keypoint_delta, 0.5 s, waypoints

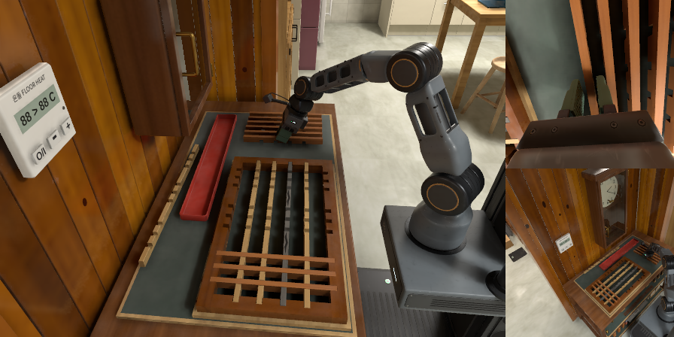R 78 668 1059, -42 91 4, 11 0 99, 24. Camera 1488, -2 61 80, 100 3 0

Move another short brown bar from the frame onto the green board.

R497460472500500500500500500
